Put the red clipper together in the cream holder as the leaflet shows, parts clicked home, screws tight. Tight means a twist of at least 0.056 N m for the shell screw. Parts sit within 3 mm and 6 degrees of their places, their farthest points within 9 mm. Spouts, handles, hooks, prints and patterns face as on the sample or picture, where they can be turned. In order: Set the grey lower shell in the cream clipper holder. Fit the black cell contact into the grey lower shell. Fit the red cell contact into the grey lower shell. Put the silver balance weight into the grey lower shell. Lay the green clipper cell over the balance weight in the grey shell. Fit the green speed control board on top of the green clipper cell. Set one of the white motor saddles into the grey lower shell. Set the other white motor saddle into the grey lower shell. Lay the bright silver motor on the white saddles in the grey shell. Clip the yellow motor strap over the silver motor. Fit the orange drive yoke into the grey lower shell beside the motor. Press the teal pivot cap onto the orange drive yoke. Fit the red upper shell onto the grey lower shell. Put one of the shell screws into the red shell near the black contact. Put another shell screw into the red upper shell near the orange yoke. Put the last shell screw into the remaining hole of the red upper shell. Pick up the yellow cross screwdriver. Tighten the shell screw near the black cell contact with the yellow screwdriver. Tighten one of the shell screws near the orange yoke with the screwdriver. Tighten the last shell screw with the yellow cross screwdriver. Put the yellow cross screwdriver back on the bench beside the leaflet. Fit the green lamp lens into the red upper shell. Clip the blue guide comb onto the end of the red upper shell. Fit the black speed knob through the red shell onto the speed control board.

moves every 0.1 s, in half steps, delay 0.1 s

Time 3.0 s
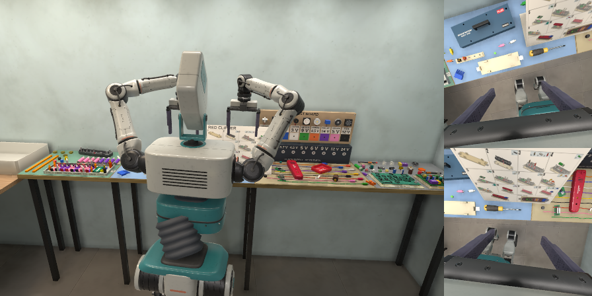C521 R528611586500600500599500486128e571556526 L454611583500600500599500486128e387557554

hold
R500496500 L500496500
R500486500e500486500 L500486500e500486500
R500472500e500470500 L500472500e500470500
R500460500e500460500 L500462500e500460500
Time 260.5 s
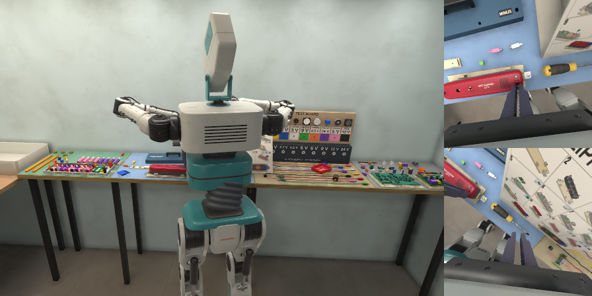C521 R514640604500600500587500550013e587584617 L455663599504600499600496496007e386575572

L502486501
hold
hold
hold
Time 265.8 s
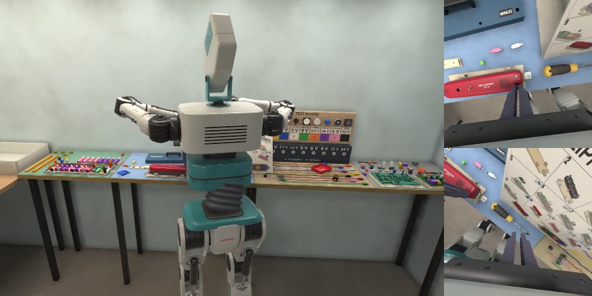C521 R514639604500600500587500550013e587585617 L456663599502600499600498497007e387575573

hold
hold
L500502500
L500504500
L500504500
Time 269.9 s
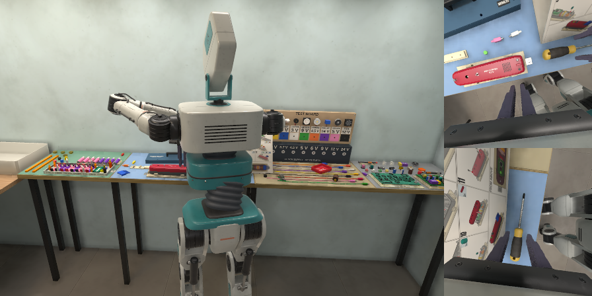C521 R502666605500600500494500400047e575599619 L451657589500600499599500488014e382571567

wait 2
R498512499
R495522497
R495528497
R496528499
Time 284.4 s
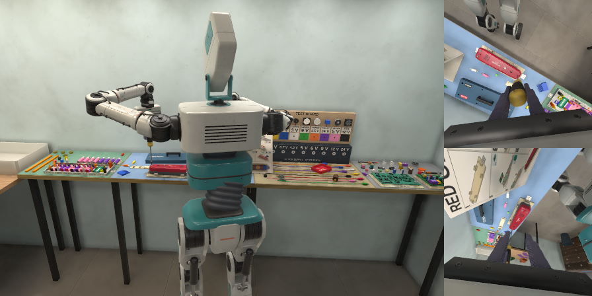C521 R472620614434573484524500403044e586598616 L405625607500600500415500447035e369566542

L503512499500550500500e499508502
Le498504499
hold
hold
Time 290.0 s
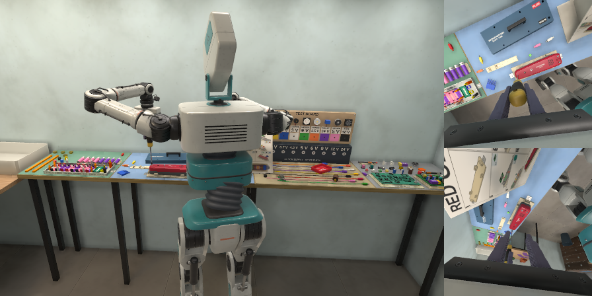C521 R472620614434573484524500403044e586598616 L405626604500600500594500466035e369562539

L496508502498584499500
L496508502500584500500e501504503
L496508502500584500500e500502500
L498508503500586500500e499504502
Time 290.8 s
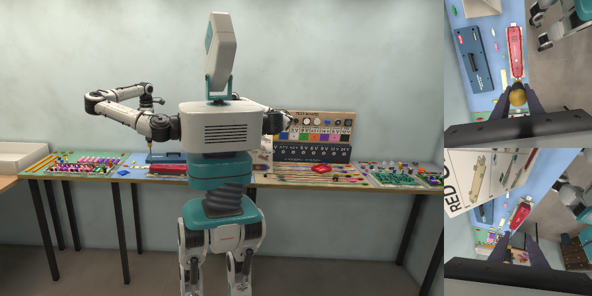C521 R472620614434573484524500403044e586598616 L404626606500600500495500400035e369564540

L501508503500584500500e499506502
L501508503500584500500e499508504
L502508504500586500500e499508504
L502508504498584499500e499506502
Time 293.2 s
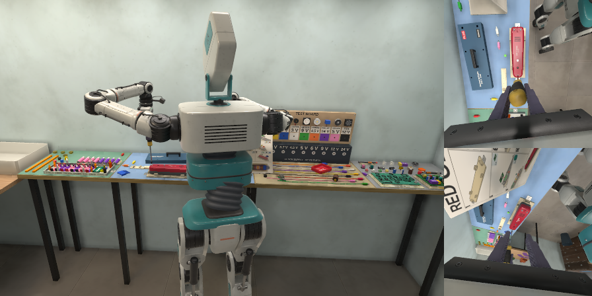C521 R471620614434573484524500403044e586598616 L404624605500600500519500402035e368564539

L502498497500418500500
L502500497498418499500
L501500498498418499500e503490499
L503500499500418500500
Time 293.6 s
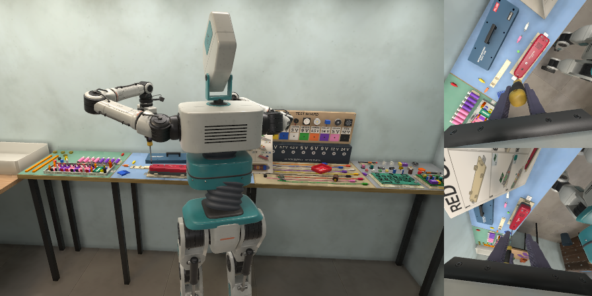C521 R471620614434573484524500403044e586598616 L404624605500600500573500432035e369563539

L506498499500420500500
L504498498500420500500
L503498499500418500500e503490499
L504498501500418500500
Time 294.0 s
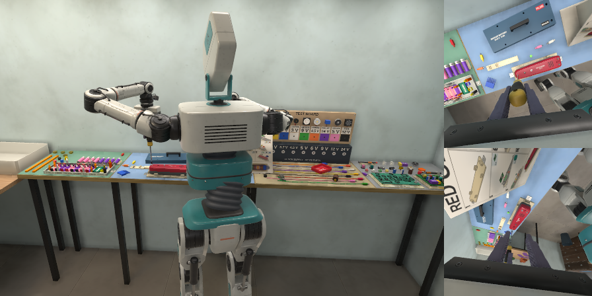C521 R471620614434573484524500403044e586598616 L405624604500600500599500487035e369562539

L504500501500418500500
L504500501500418500500
L503498502500418500500e504488501
L503498502500418500500
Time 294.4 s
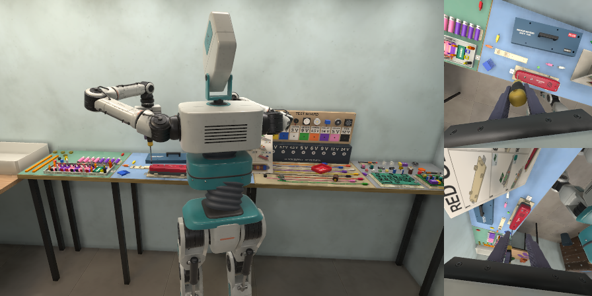C521 R471620615434573484524500403044e586598616 L406624604500600500588500548035e369560539

L503500502500418500500
L502500504500418500500
L501498503500418500500e504488501
L501498503500418500500
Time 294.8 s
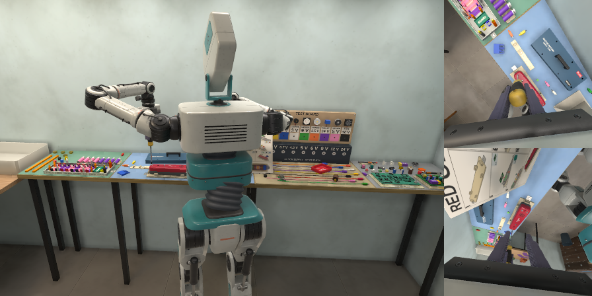C521 R471620614434573484524500403044e586598616 L406624605500600500543500590035e370558539

L501500503500418500500
L501500503500424500500
L501504503500454500500
L502510501500484500500
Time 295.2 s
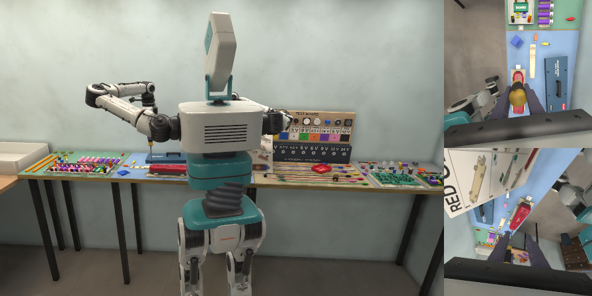C521 R471620614434573484524500403044e586598616 L406625606500600500490500599035e371557540

L500512500
L501512498500506500500e499498497
L499510497500536500500e499500497
L499510497500568500500e497508498
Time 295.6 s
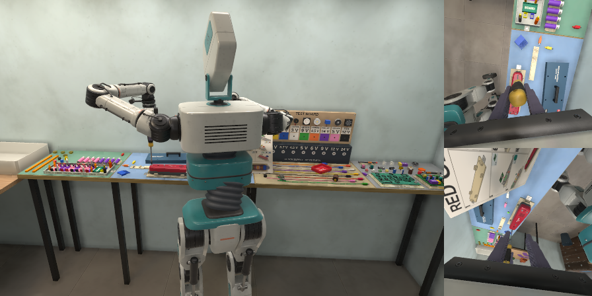C521 R472620614434573484524500403044e586598616 L407626606500600500476500597035e371556540

L498510496498582499500e494514498
L498510496498584499500e494514498
L496510495498584499500e495512497
L496510495500584500500e494512494
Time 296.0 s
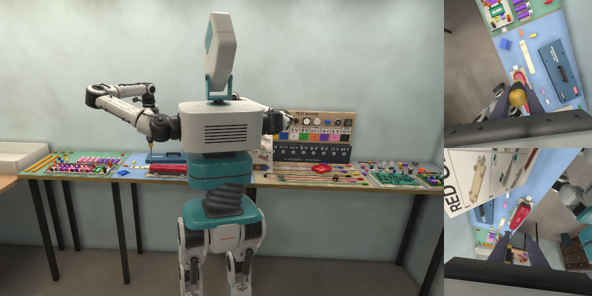C521 R472620614434573484524500403044e586598616 L407626605499600500525500597035e370558540

L496510495500586500500e494512494
L495510497498586499500e495510497
L494510498498584499500e495510497
L496510499498584499500e495510497
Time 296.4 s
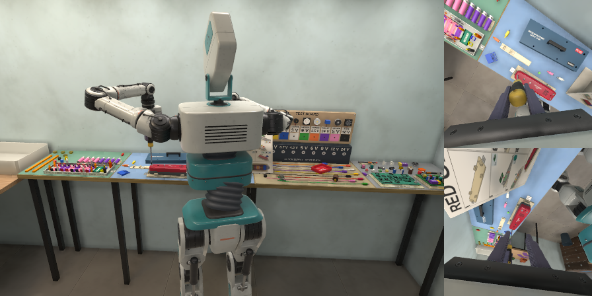C521 R472620614434573484524500403044e586598616 L406626605500600500578500563035e370560539

L496510499500584500500e495512497
L496510499500584500500e495512497
L496510499500586500500e497510498
L494510501500586500500e497510498
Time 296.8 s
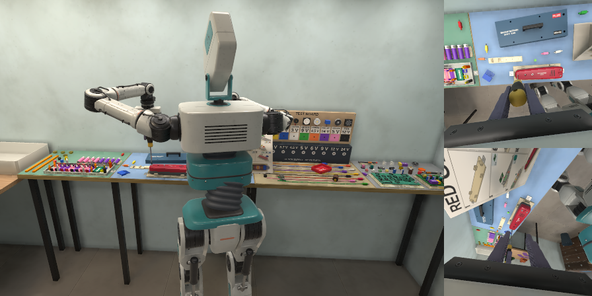C521 R472620614434573484524500403044e586598616 L405626604500600500600500505035e369561539

L494510501498584499500e497508498
L494510501498584499500
L496510502500584500500
L496510502500584500500
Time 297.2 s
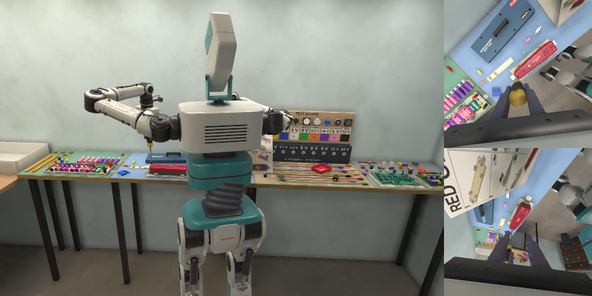C521 R472620614434573484524500403044e586598616 L405626605500600500579500438035e369562539

L496510502501586498500
L498510503499586497500e498504499
L499510504500584500500
L499510504500584500500
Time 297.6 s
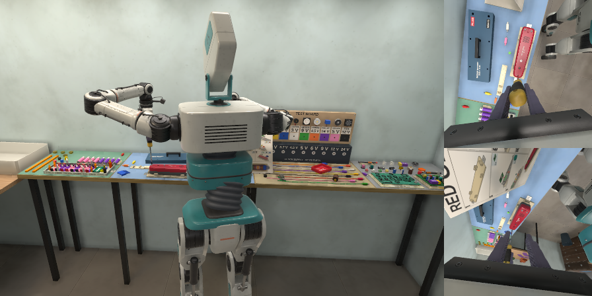C521 R472620614434573484524500403044e586598616 L404626605500600500534500406035e369564539

L499510504500586500500
L499510504501586498500
L501510503501584498500e500502500
L501510503500584500500
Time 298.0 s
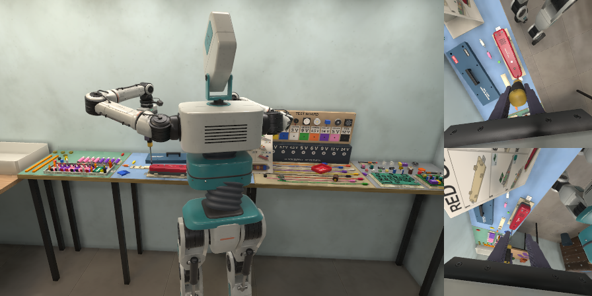C521 R472620614434573484524500403044e586598616 L404626606499600500471500404035e369565541

L502510504500584500500
L502510504498584499500
L502510501499584497500
L503510499501580498500e498504496
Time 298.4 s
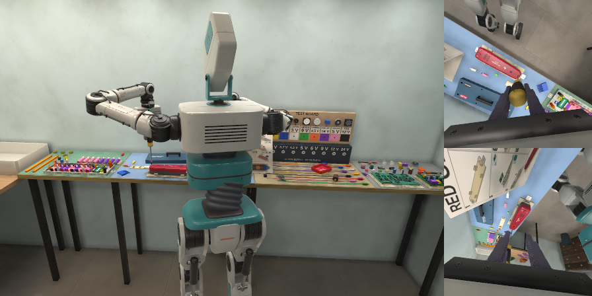C521 R472620614434573484524500403044e586598616 L405626607499600500420499439035e369566542

L501510498501550498500
L500510500
L499510502498504499500
hold
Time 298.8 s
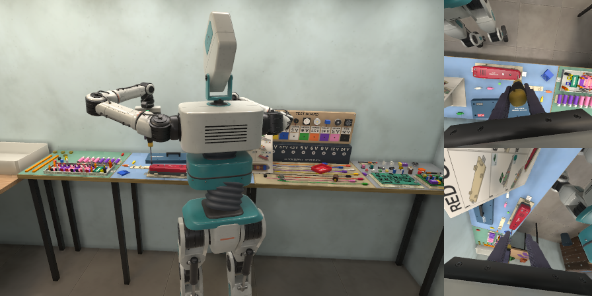C521 R472620614434573484524500403044e586598616 L405626607500600500402500480035e369566542

hold
L498500499501496498500
L498492499501484498500
L498488499500458500500
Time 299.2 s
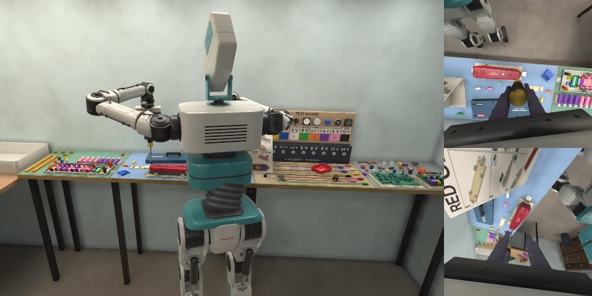C521 R472620614434573484524500403044e586598616 L405626607500600500402500480035e369566542

L498492499500432500500
L497498498500420500500
L497500498500418500500e501492496
L498500496500418500500
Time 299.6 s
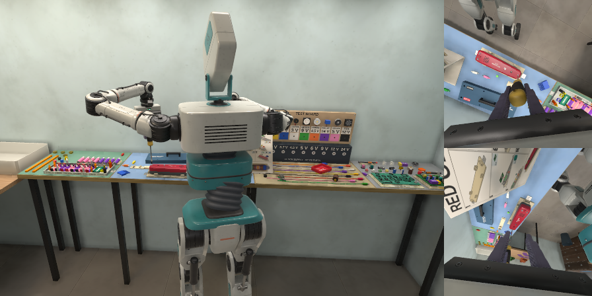C521 R472620614434573484524500403044e586598616 L405625607500600500416500445035e369566541

L499498497500418500500
L498498496499418502500e501490496
L498498496499420502500
L499500497500420500500
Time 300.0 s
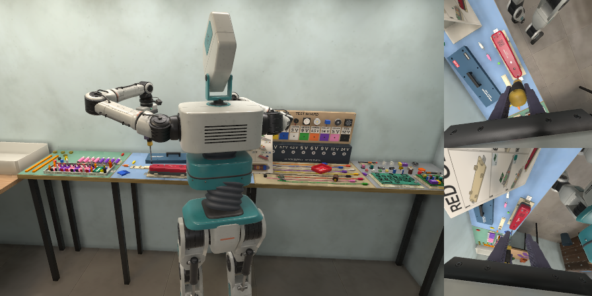C521 R471620614434573484524500403044e586598616 L404625606500600500472500404035e369564540

L501500496500418500500
L501500496500418500500
L502498497500418500500e501492496
L502498497500418500500
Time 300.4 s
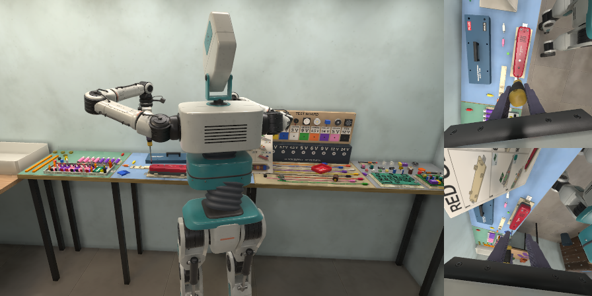C521 R471620614434573484524500403044e586598616 L404625605500600500534500406035e369564539

L502498497500418500500
L502500497500418500500e501492496
L504500498500418500500
L506500499500418500500
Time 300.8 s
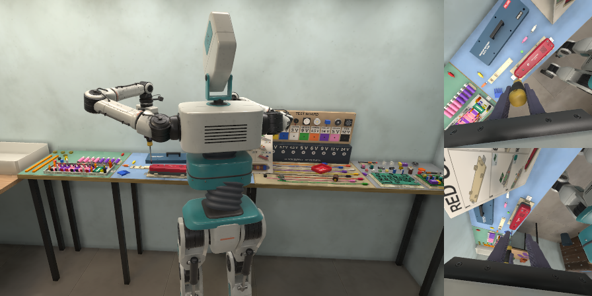C521 R471620614434573484524500403044e586598616 L404625605500600500583500444035e369562539

L503500499500418500500
L503498499500418500500e503490499
L503498499500418500500
L504498501500420500500
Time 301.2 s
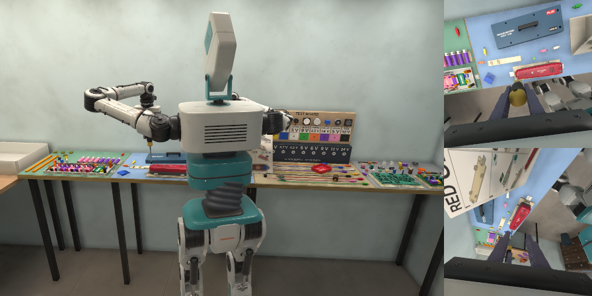C521 R471620615434573484524500403044e586598616 L405625604500600500600500495035e369561539

L504500501500420500500e503490499
L503500502500418500500
L503498502500418500500
L503498502501418498500e504490501
